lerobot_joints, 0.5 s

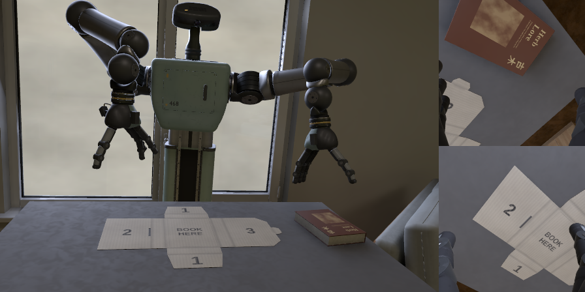R joints 126 18 -128 90 -66 34 13, 579 -134 1023, 0 -1 -100, -82 57 0, 126, tips 0 -76 145, 23 102 129, 0 74 147, -23 102 129. L joints 125 66 -121 109 -83 -1 -3, 521 431 988, 21 14 -97, 66 71 24, 126, tips 0 82 141, 23 -81 143, 0 -81 143, -23 -81 143. Torso joints 703. Base. Camera 1494 110 1255, -98 1 -19, 0 100 7
{"right_j1.pos": 126.1, "right_j2.pos": 17.7, "right_j3.pos": -127.6, "right_j4.pos": 89.7, "right_j5.pos": -65.6, "right_j6.pos": 34.1, "right_j7.pos": 12.7, "right_grip.pos": 100, "right_thumb_x.pos": 0.0, "right_thumb_y.pos": -75.8, "right_thumb_z.pos": 144.8, "right_index_x.pos": 23.0, "right_index_y.pos": 102.2, "right_index_z.pos": 129.3, "right_middle_x.pos": 0.0, "right_middle_y.pos": 73.6, "right_middle_z.pos": 146.7, "right_ring_x.pos": -23.0, "right_ring_y.pos": 102.2, "right_ring_z.pos": 129.3, "left_j1.pos": 124.6, "left_j2.pos": 65.8, "left_j3.pos": -120.9, "left_j4.pos": 109.1, "left_j5.pos": -82.6, "left_j6.pos": -0.8, "left_j7.pos": -3.0, "left_grip.pos": 100, "left_thumb_x.pos": 0.0, "left_thumb_y.pos": 81.9, "left_thumb_z.pos": 141.2, "left_index_x.pos": 23.0, "left_index_y.pos": -81.3, "left_index_z.pos": 142.8, "left_middle_x.pos": 0.0, "left_middle_y.pos": -80.8, "left_middle_z.pos": 143.0, "left_ring_x.pos": -23.0, "left_ring_y.pos": -80.8, "left_ring_z.pos": 143.0, "t1.pos": 703.3, "forward.pos": 0.0, "left.pos": 0.0, "turn_left.pos": 0.0}

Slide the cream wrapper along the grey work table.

{"right_j1.pos": 116.3, "right_j2.pos": 16.5, "right_j3.pos": -127.7, "right_j4.pos": 83.7, "right_j5.pos": -63.5, "right_j6.pos": 27.8, "right_j7.pos": -24.9, "right_grip.pos": 100, "right_thumb_x.pos": 0.0, "right_thumb_y.pos": -75.3, "right_thumb_z.pos": 145.1, "right_index_x.pos": 23.0, "right_index_y.pos": 102.5, "right_index_z.pos": 129.0, "right_middle_x.pos": 0.0, "right_middle_y.pos": 73.6, "right_middle_z.pos": 146.8, "right_ring_x.pos": -23.0, "right_ring_y.pos": 102.5, "right_ring_z.pos": 129.0, "left_j1.pos": 123.1, "left_j2.pos": 62.9, "left_j3.pos": -127.9, "left_j4.pos": 96.4, "left_j5.pos": -80.2, "left_j6.pos": 9.6, "left_j7.pos": 34.1, "left_grip.pos": 100, "left_thumb_x.pos": 0.0, "left_thumb_y.pos": 82.9, "left_thumb_z.pos": 140.7, "left_index_x.pos": 23.0, "left_index_y.pos": -81.3, "left_index_z.pos": 142.9, "left_middle_x.pos": 0.0, "left_middle_y.pos": -81.1, "left_middle_z.pos": 143.0, "left_ring_x.pos": -23.0, "left_ring_y.pos": -81.1, "left_ring_z.pos": 143.0, "t1.pos": 703.1, "forward.pos": 0.0, "left.pos": 0.0, "turn_left.pos": 0.0}
